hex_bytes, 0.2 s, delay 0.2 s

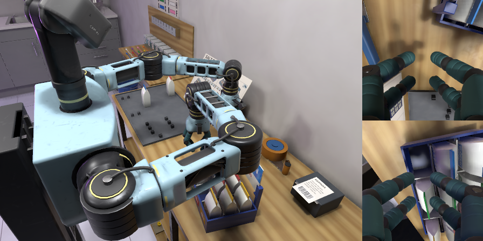R 53 597 690, 0 100 -1, 100 0 6, 18, tips 18 -17 131, 19 17 131, -19 17 131, -19 -17 131. L 183 584 831, 0 100 -1, -89 -1 -46, 18, tips 19 17 131, 19 -17 131, -19 -17 131, -19 17 131. Base. Camera 768, -1 57 82, 100 1 0

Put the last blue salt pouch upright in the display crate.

8107FC8038048047DCD598008008008008008008008008008008008007FB7FC80D8047FE811D67800800800800800800800800800800800800800800800
